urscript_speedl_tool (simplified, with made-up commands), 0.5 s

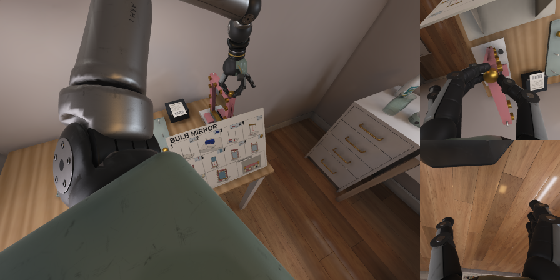R 261 1115 -313, 8 99 -9, 73 1 69, 126, tips 0 -79 143, 23 77 145, 0 78 144, -23 78 145. L 94 428 590, 0 100 0, -100 0 -4, 21, tips 0 21 145, 23 -9 146, 0 -18 146, -23 -97 133. Base. Head 49 53. Camera 1486, 0 80 60, 100 0 0

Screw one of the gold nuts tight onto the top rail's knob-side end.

right: speedl(in_tool([0.000, 0.000, 0.000, 0.00, 0.00, 0.00]), a=5)
right: rq_move(0)
right: set_thumb([0.000, 0.000, 0.000])
right: set_index([0.000, 0.000, 0.000])
right: set_middle([0.000, 0.000, 0.000])
right: set_ring([0.000, 0.000, 0.000])
left: speedl(in_tool([0.008, -0.011, 0.000, 0.00, 0.01, 2.11]), a=5)
left: rq_move(243)
left: set_thumb([0.000, 0.000, 0.000])
left: set_index([0.000, 0.003, -0.001])
left: set_middle([0.000, 0.004, -0.002])
left: set_ring([0.000, 0.019, 0.013])
set_base([0.000, 0.000, 0.000])
set_head([0.00, 0.00])
